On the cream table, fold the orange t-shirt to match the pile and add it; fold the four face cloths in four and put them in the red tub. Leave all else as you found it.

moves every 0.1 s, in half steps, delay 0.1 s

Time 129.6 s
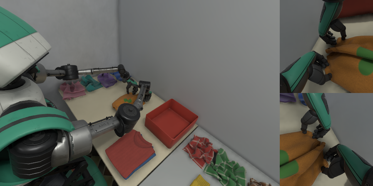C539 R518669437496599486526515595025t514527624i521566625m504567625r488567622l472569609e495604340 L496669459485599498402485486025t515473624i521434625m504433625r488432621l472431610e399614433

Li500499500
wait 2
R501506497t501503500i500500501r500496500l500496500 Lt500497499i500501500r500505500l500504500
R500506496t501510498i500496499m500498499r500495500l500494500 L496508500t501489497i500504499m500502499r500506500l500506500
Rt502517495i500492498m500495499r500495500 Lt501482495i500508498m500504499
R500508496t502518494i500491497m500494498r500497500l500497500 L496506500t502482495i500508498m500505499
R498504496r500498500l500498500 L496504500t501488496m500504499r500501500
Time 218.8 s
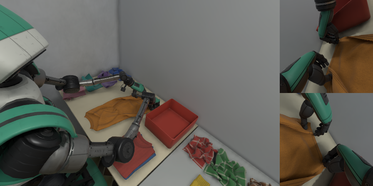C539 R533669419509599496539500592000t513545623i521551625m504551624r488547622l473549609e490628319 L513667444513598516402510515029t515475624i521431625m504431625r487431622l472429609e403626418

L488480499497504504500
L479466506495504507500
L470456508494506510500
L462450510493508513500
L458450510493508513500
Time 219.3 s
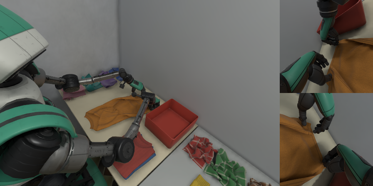C539 R533669419509599496539500592000t513545623i521551625m504551624r488547622l473549609e490628319 L508660444508599512402506518029t515475624i521431625m504431625r487431622l472429609e401624422

L455458509492508511500
L456468506493508508500
L451480504494510505500
L445488501493510504500t500501500l500499500
L438494497493510504500
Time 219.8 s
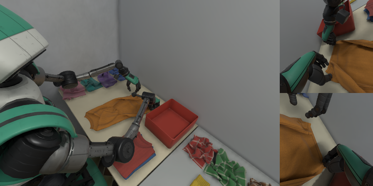C539 R533669419509599496539500592000t513545623i521551625m504551624r488547622l473549609e490628319 L497651446502600506403500525029t515475624i521431625m504431625r487431622l472429609e394623426

L435496495493510504500i500499500m500499500r500499500
L434498493493510504500
L440498492494510501500e448506512
L454498494496508502500e460502509
L469500495496506502500
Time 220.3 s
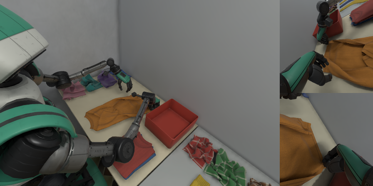C539 R533669419509599496539500592000t513545623i521551625m504551624r488547622l473549609e490628319 L481651444501600501406501533031t515476624i521430625m504430625r487430622l472428609e382626429

L483500497
hold
hold
hold
R499492498t503512495i499491496m501497498r500501500l500501500 L500500504
R496480497500498500500t503504498i500496498m500500499r500504500l499504500 L499498507
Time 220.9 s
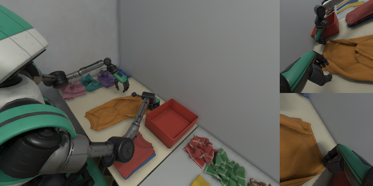C539 R533669419509599496539500592000t513545623i521551625m504551624r488547622l473549609e490628319 L478651444500600500406500535031t515476624i521430625m504430625r487430622l472428609e380626429

R493462499501496502500t502491501i500507500m500507501r500514501l499511500 L498496514500498500500
R489450501502494504500t501493502i500504500m500504501r500508500l499509501 L495494518500496500500
R489448501502492504500t501488502i500508500m500508501r500510500l500509500 L494494523500496500500
R486456498500490504500t500495501i500503500m500503500r500503499 L494496523500496500500
R482468495500488504500t500491500i500508500m500508500r500507500l501506499 L495496527500494500500
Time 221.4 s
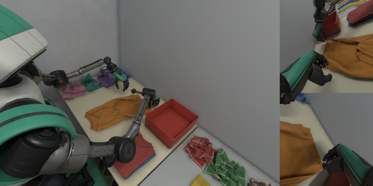C539 R531659418508600497534500594008t515536624i521558625m504558625r488559622l472560610e492626319 L477650448500600500406500533031t515476624i521430625m504430625r487430622l472428609e380625430

R476478492502486504500t500498500i500502500m500502500r500502500l501503500 L496496529500492500500
R466488486501482506500t500493500i500506500m500506500r500506500l500507500 L495496534500490500500
R457488481501478506500t500498500i500502500m500502500r500502500l500503500 L494496537500488500500
R451488478501476506500t500493500i500507500m500507500r500507500l500508500 L495496540500486500500
R448490477501474506500t500498500i500502500m500502500r500502500l500502500 L495496540500486500500
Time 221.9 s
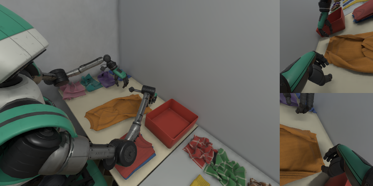C539 R522655415504600499519500598021t515529624i521565625m504565625r487565622l472567609e493628314 L476649456500600499403500525031t515476624i521430625m504430625r487430622l472428609e380623431

R450492476500474504500t500493500i500507500m500507500r500507500l500507500 L497496539501488502500
R452494475500474504500t500498500i500502500m500502500r500502500l500502500 L497496535503490501500
R456494479500476504500t500493500i500507500m500507500r500507500l500507500 L499496530502492499500
R462498483499480503500t500492500i500507500m500507500r500507500l500507500 L497500521500494500500
R471504486499482503500 L499500516500496500500
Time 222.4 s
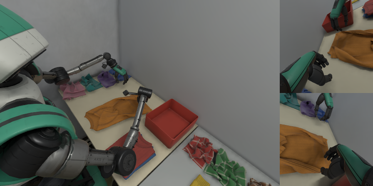C539 R510653410501600500498500600036t515522624i521573625m504573625r487573622l472575609e492631309 L475648465500600500401500516031t515476624i521430625m504430625r487430622l472428609e381621433

R473514487499484503500 L501500511
R479522488501486502500 L502498508
R479528490500488500500 L500498504
R485526492500490500500 L499498503
R490520494500492500500 L499500503
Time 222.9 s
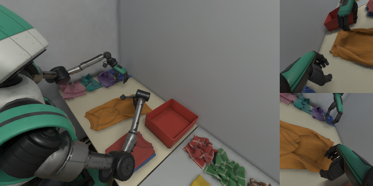C539 R504658407500600500485500599047t515516624i521577625m504578625r487578622l472580609e491633305 L475648467500600500401500515031t515476624i521430625m504430625r487430622l472428609e382620433

R496510497
hold
hold
R501506493500498500500
R503514487
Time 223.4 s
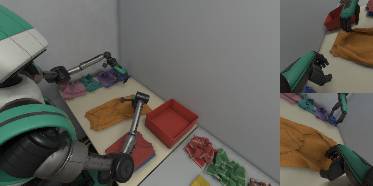C539 R503660406500600500482500598047t515516624i521577625m504578625r487578622l472580609e491634305 L475648468500600500401500515031t515476624i521430625m504430625r487430622l472428609e382620433

R505522484500498500500
R506524486500498500500
R504524491
R503520496
R500516500
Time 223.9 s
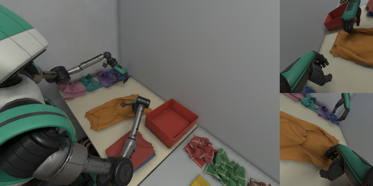C539 R505666403500600500481500598047t515516624i521577625m504578625r487578622l472580609e490635302 L475648468500600500401500515031t515476624i521430625m504430625r487430622l472428609e382620433

R500514500
R499512498
R499508498
hold
hold
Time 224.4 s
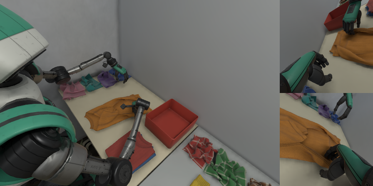C539 R504668403500600500481500598046t515517624i521577625m504578625r487578622l472580609e489635301 L475648468500600500401500515031t515476624i521430625m504430625r487430622l472428609e382620433

Rt500501500
hold
Rt500502500i500498500m500498500r500498500l500498500
Rt501506500m500499500r500494500l500494500
Rt500502500m500498500r500498500l500498500
Rt501506499i500497500r500495500l500495500
Rt500501500m500497500r500499500l500499500
Rt500502500i500499500m500499500r500496500l500497500
Rt500506499i500497499m500498499l500497500
R501500497t500502500i500496500m500496500l500498500
Rt500503500i500498500m500499500r500498500l500497500
